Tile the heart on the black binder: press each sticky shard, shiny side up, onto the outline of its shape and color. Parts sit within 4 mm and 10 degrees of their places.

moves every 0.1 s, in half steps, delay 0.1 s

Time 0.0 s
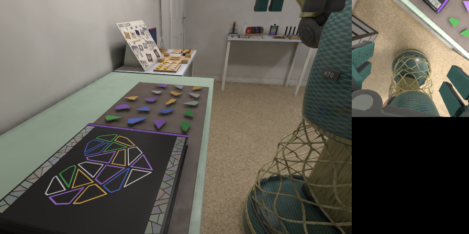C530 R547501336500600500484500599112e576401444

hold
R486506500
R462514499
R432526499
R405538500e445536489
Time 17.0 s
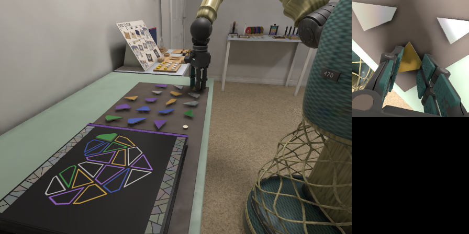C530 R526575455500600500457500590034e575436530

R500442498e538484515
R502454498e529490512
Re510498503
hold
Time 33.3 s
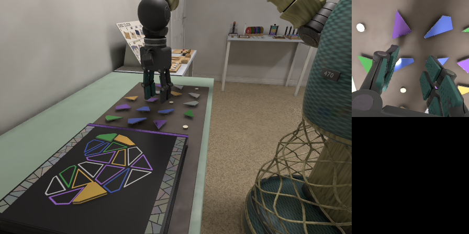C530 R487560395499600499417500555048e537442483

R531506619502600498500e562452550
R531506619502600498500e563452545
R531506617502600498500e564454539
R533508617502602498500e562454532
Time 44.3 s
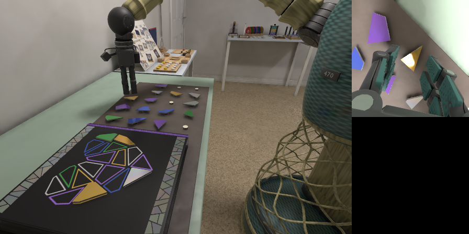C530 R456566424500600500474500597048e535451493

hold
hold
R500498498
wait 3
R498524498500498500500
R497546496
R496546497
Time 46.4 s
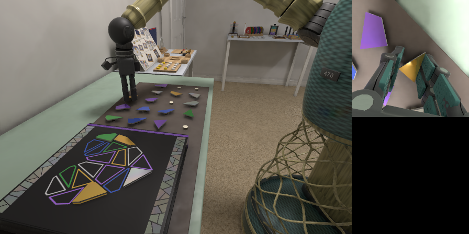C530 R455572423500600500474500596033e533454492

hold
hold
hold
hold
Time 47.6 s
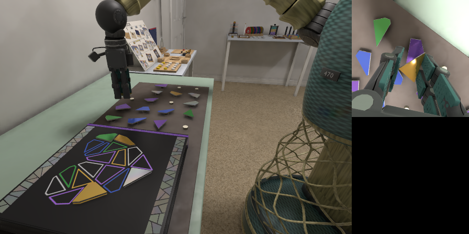C530 R455562400500600500493500600033e531448473

R499488381498528502500e489498402
R499490381498528500500e491502402
R499494381500528500500e493508400
R499496381500528502500e495514399
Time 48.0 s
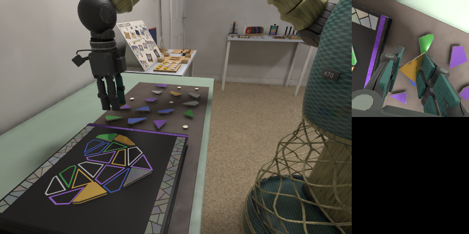C530 R455560374501600500514500599033e528448452

R499496381500528502500e499518399
R499498381498528500500e501522399
R499500383498528500500e503526400
R499502383500528502500e505532400
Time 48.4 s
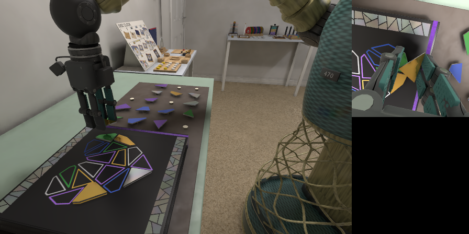C530 R454560348501600500535499594033e528452429

R499504383500528502500e507540400
R500504391500526502500e510542407
R500506405498522502500
R499508431498516502500
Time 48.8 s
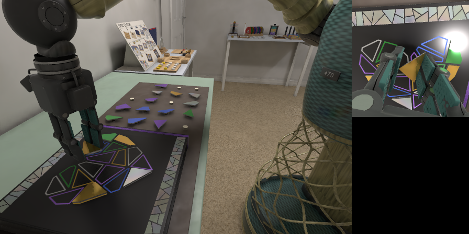C530 R454560323500600501554499584033e529461407

R499508458500510500500
R499508480500506500500
R499510496
R500508502
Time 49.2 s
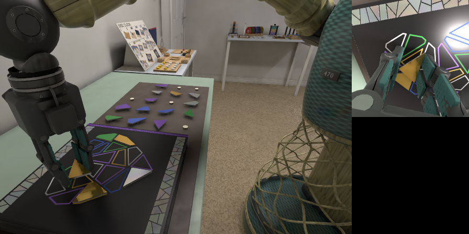C530 R454562312500600501561499579033e530467397

hold
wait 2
R500500500
hold
R500502502
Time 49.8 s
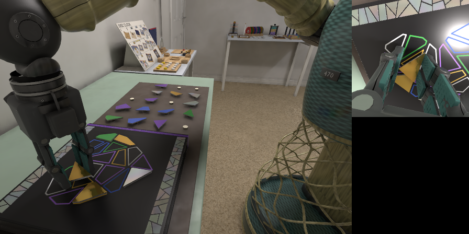C530 R454563312500600500561500579033e530467397

hold
hold
hold
R502508500
R502518500
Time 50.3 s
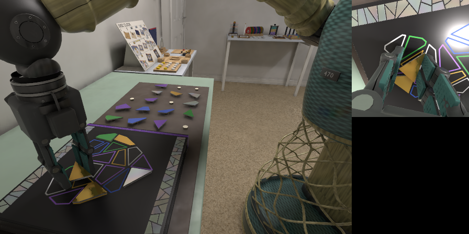C530 R454564313500600500561500579033e530467397

R502520500
R500514500500500500510
R500506500500500500508
hold
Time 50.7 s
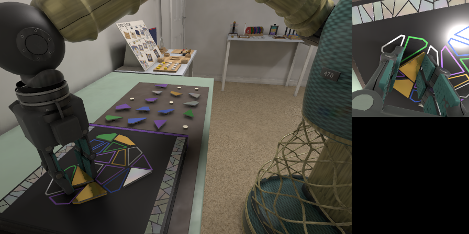C530 R454567313500600500561500579035e530469397

hold
R500498500
R500490500
R501480506502500502500
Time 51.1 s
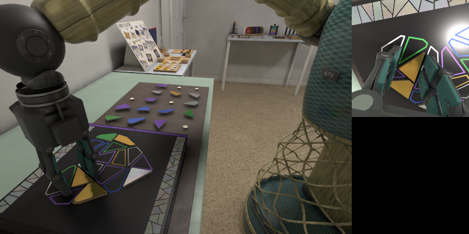C530 R454567313500600500561500579041e530469397

R506482533513500506500
R509490556525500511500e521460497
R509500541519500509500
R504510517
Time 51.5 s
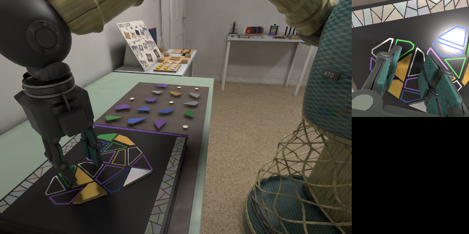C530 R455564319496599509561495579041e532463397

R500518502
R500522498
R502520500
hold
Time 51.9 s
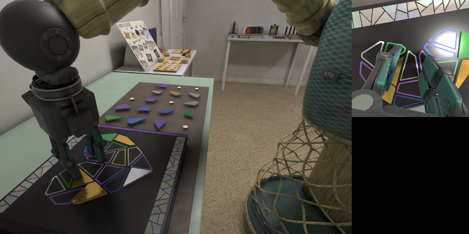C530 R455566321494599512561495579041e533462397

hold
R504492503
R505470505504498499496
R511464522497492496500
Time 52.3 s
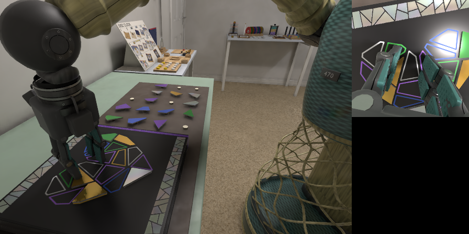C530 R455565321494599511561495579041e533462397

R522474545489484492500
R531488575485474492500e484450611
R540494594485466490500e483450633
R547496603491462493500e493452630
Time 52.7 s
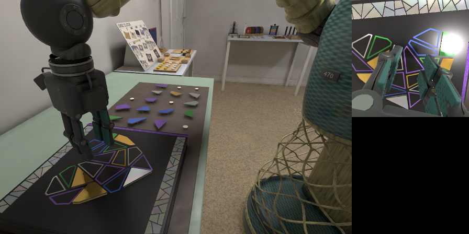C530 R459560330497600505552498586038e532452411

R551498605496462498500e503456615
R549502603500462498500
R547504603500462498500
R547508605500462498500e511474604
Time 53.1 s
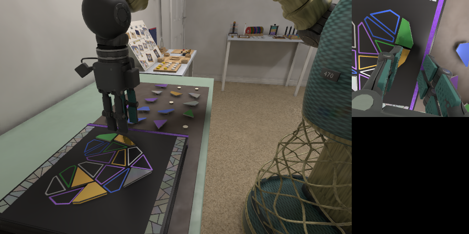C530 R470560352499600500526500597038e532442436

R549508605500462498500e513482605
R549512605500462498500e515486603
R547514603502462498500e517490601
R544514596502466500500e516496593
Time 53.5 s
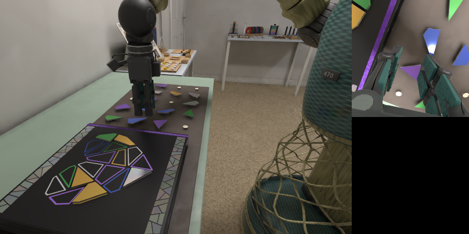C530 R480562375500600499497501600038e536437459

R537516586502470500500
R528514562500478498500
R517512537500486498500
R508508517502492498500
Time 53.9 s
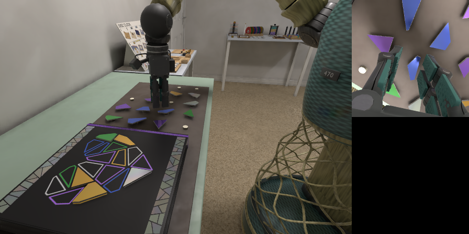C530 R488565393500600499475501597038e539437476

hold
hold
hold
R500524498500498500500
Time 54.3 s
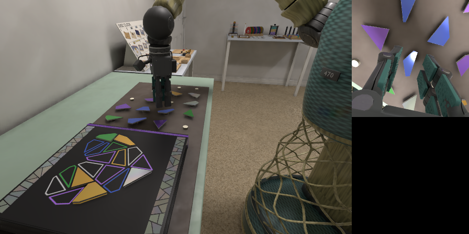C530 R489566395500600500472500596038e539437478

R498546498
R498546498500498500500e481522489
R500528498e488516496
R502510500
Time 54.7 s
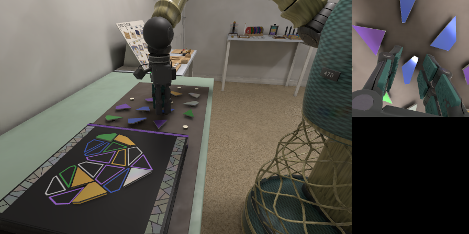C530 R489574395501600500470500595038e536440476

hold
hold
R500500500500500500481
hold
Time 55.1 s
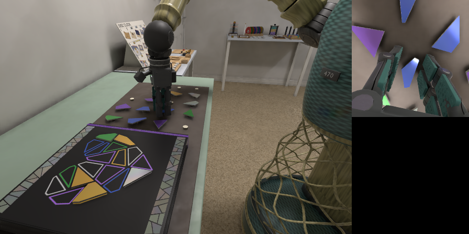C530 R489575395500600500470500595038e536441476

hold
hold
R500482500
R500452500
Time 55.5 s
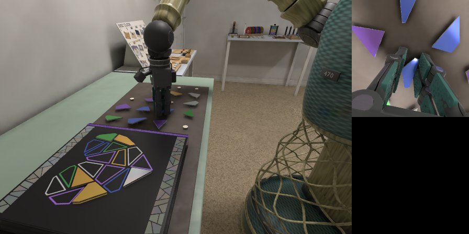C530 R489575395500600500470500595023e536441476

R502444498
R502468498
hold
hold
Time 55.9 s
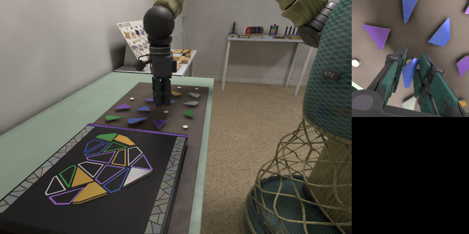C530 R490566395500600500470500595023e539437477

hold
hold
R500498498
R500498498
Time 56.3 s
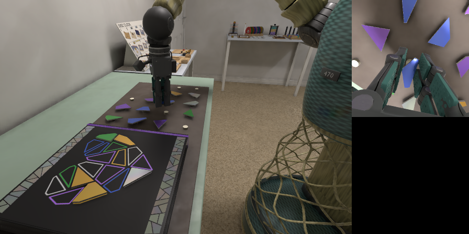C530 R489567395500600500470500595023e539437477

hold
hold
hold
R489486478500494500500e493506493
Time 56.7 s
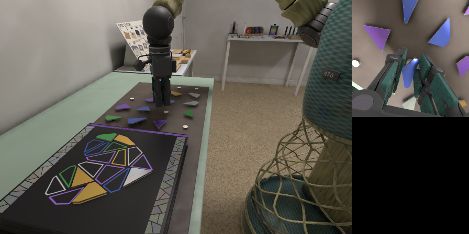C530 R489566395500600500470500595023e539437477

R474474452500488500500e485510478
R457476426500482500500e474520452
R448488406500476500500e464532433
R443490398500474502500e461538424
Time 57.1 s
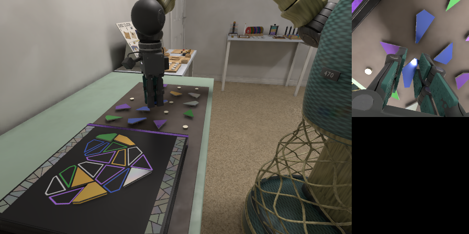C530 R482562383501600500460500592023e536439472

R441488395500472502500e464540421
R443488396500472502500e466544419
R443494396498474502500
R441498397498474502500
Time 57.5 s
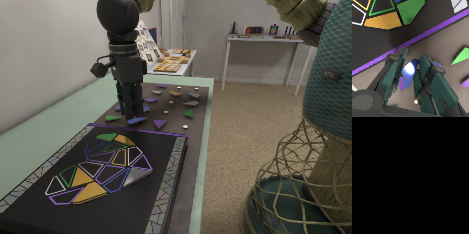C530 R471560364501600501444500583023e528449455

R443502398500474502500
R448504404500476502500e479558413
R453508415500478502500e482562423
R463510441498484502500e489546442
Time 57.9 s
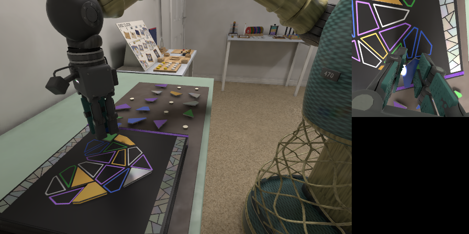C530 R459560342501600501430500571023e522461435

R479510463498490502500e495528461
R490508483500494502500e496516481
R497510496
R500508500
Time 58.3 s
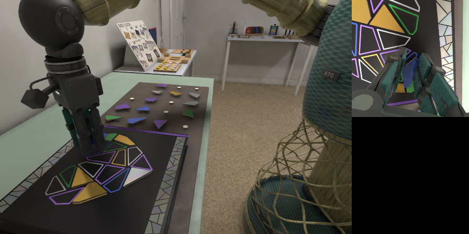C530 R454562332501600500423500564023e521468425

R500504500
hold
hold
hold
hold
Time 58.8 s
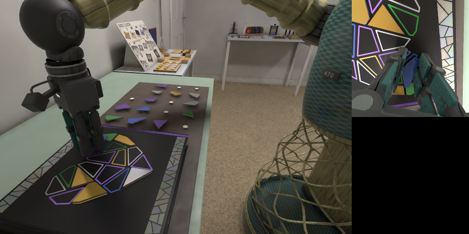C530 R454563332500600500423500564023e520469425

R502510500
R502518498
R502520498
R500514498500500500510
R500506500500500500508
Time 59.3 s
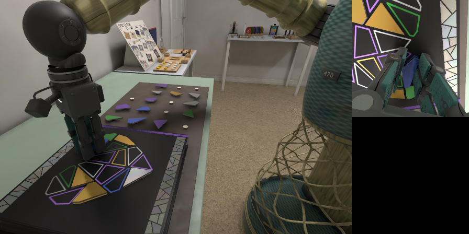C530 R454566332500600500423500564023e520470424

hold
hold
hold
R500490500
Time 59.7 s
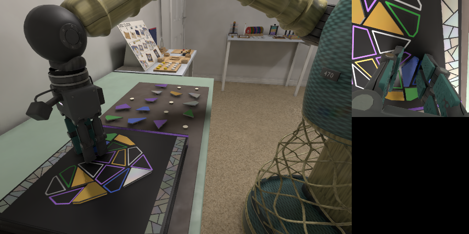C530 R454567332500600500423500564033e520471424

R498480502497500504500
R481482508494500515500
R468490516491500525500
R474500513493500519500
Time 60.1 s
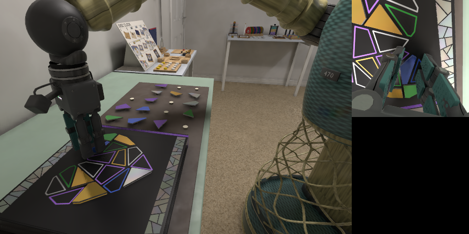C530 R452564333495600498423498564031e521468426

R491510505
R498518500e496512503
R500520500
R500520502
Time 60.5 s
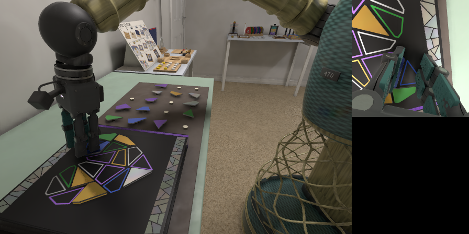C530 R449565334487599495424493564031e521466429

R500520500
hold
hold
R498492502
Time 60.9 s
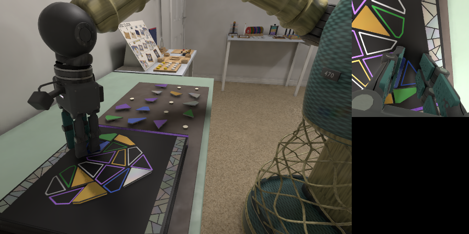C530 R449566334488599495423494564031e521467429

R499468506502502502513
R507464525503510496500
R520474549504520488500e502482534
R528490578504530482500e501480557
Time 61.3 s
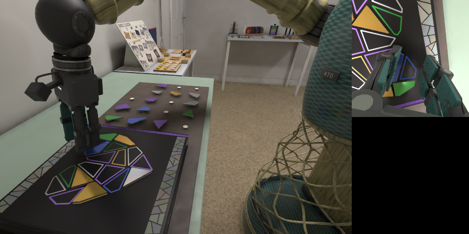C530 R449562335488599496425494565041e522463430

R535496601502540482500e505470573
R540496610502544488500e515458585
R542500612501544494500e523452586
R540506612500544498500e527452584
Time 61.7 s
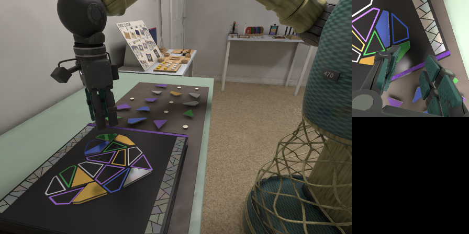C530 R455560353499600499443500582045e524456446

R540510610500546498500e530456583
R540512610500546498500e530458577
R540512610500544498500e533462573
R537516602502540498500e532468565
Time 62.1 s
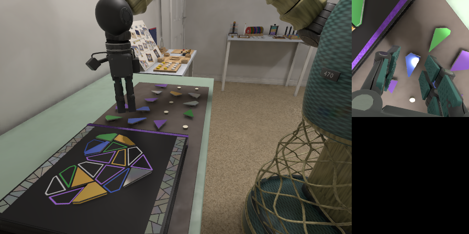C530 R464561377499600499473501596045e530446464

R531518589502536498500e527476552
R524516564500526498500
R515512540500516498500
R508508519502508498500
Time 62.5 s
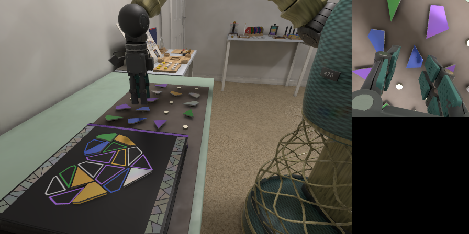C530 R472565399500600499503501600045e536440476

hold
R500500500
hold
hold
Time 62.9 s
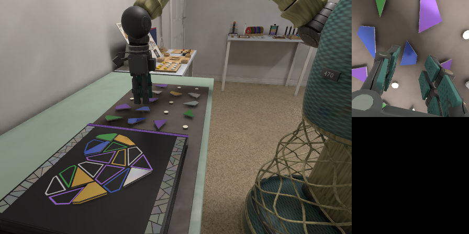C530 R473566402500600500507500600045e537440477

hold
hold
R498500498
hold
hold
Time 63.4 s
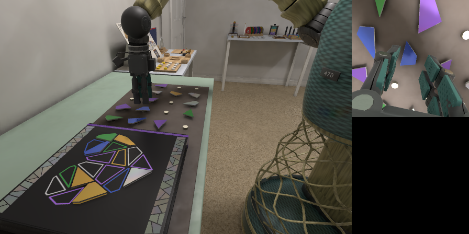C530 R472566402500600500507500600045e537440476

hold
R502524498
R502546498
R500544498e485522494
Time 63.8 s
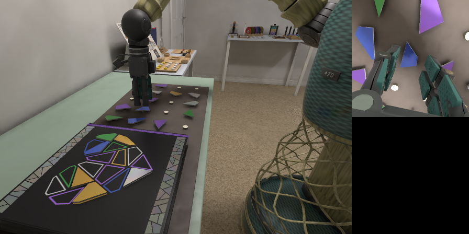C530 R473570402500600500507500600045e536441476

R500526498
R500510500
R500502500500498502500
hold
